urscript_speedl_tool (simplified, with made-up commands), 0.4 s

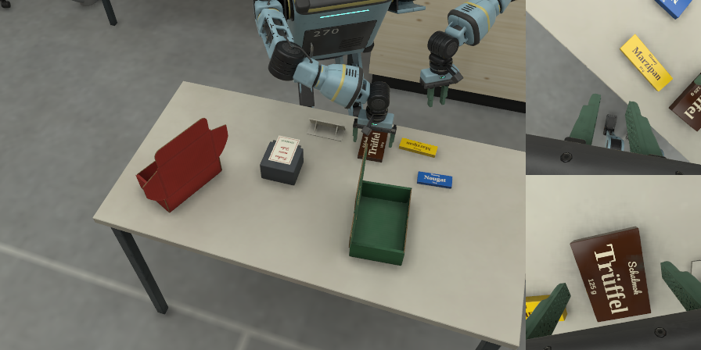R 274 1395 1224, 0 100 0, -96 0 28, 110. L 484 1293 1294, 4 98 -19, -98 0 -18, 32. Base. Camera 1445, -6 78 62, 100 7 0

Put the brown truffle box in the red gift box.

right: speedl(in_tool([-0.023, -0.001, 0.038, 0.00, 0.00, 0.00]), a=5)
right: rq_move(1)
left: speedl(in_tool([0.000, 0.000, 0.000, 0.00, 0.00, 0.00]), a=5)
left: rq_move(182)
set_base([0.000, 0.000, 0.000])
